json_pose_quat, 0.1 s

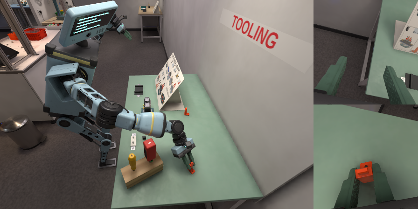R 588 -703 888, 26 -63 -73, -92 -40 2, 21. L 427 350 1186, 65 -10 -76, -15 -99 0, 58. Base. Camera 335 -997 1590, 18 73 -66, 97 -23 1
{"right": {"position": [0.588, -0.703, 0.888], "rotation": [0.207, 0.780, -0.506, 0.303], "gripper": 0.021}, "left": {"position": [0.427, 0.350, 1.186], "rotation": [0.027, 0.935, -0.068, 0.347], "gripper": 0.058}, "base": [0.000, 0.000, 0.000]}

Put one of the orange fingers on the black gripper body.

{"right": {"position": [0.588, -0.703, 0.894], "gripper": 0.000}}
